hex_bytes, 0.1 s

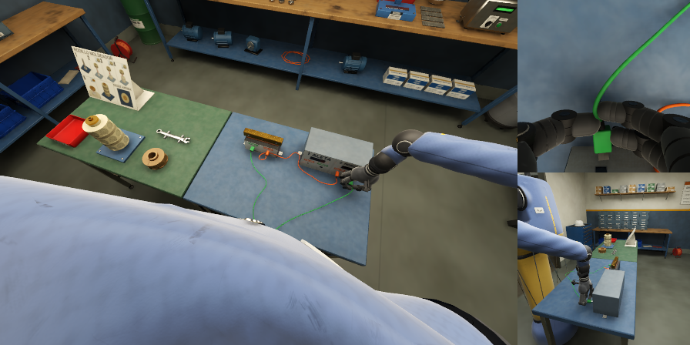R 461 826 336, -5 100 0, -93 -5 36, 2, tips 0 -15 158, 15 2 159, -15 17 161. Base. Camera 865, -1 89 45, 100 1 0

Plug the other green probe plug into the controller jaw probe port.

7FA8007F97FC80181CFFF800800800800800800800800800800800800
